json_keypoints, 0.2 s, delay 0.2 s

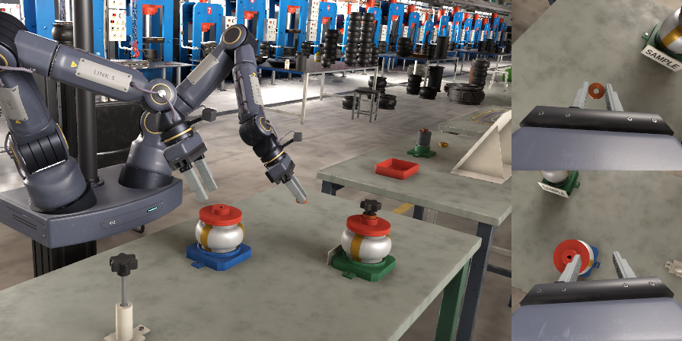R 504 -83 187, 45 21 -87, 42 -91 0, 60. L 517 301 81, 57 28 -77, 45 -90 0, 31. Base. Camera 1200 -877 554, -56 78 -29, 80 60 6
{"right": {"points": [449.3, -108.7, 291.0, 486.6, -47.0, 187.1, 520.4, -119.6, 186.9]}, "left": {"points": [448.9, 267.0, 174.2, 528.3, 278.2, 81.4, 505.7, 323.5, 81.4]}, "base": [0.0, 0.0, 0.000]}

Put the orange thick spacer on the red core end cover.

{"right": {"points": [499.8, -214.3, 318.0, 514.8, -161.2, 204.1, 550.6, -232.8, 203.6]}, "left": {"points": [429.8, 174.2, 214.0, 507.4, 162.5, 121.1, 503.7, 200.6, 121.2]}, "base": [0.1, 0.2, 0.000]}
